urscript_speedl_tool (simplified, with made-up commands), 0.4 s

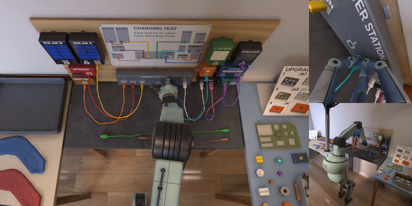R 75 1024 492, 1 63 78, 86 -40 32, 5, tips 0 -13 145, -4 -1 135, -8 12 144. Base. Camera 1877, 1 94 35, 100 -1 0

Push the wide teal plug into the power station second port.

speedl(in_tool([-0.006, -0.003, -0.006, 0.00, 0.00, 0.00]), a=5)
rq_move(206)
set_thumb([0.000, -0.059, 0.024])
set_index([0.060, 0.034, 0.030])
set_middle([-0.065, 0.041, 0.035])
set_base([0.000, 0.000, 0.000])
